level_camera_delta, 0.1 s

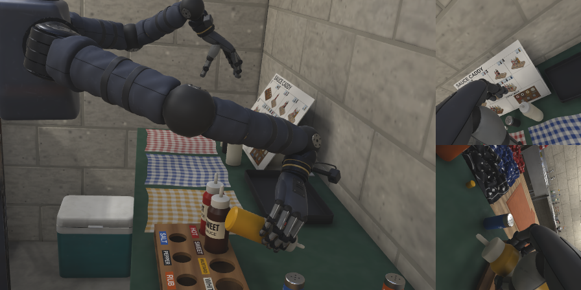R 157 500 878, -47 88 -9, 19 0 -98, 39, tips 15 16 124, 21 70 125, 4 70 125, -12 71 122, -28 70 109. L 35 287 1511, 0 100 0, -94 0 -34, 96, tips 15 12 123, 21 -106 124, 4 -106 125, -13 -107 122, -28 -104 102. Base. Camera 605, 3 33 94, 100 -9 0

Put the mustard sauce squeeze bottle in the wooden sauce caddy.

R500499500500500500485t498529493i499485495m501490497r500496499l501499500 L500500501 B500500500
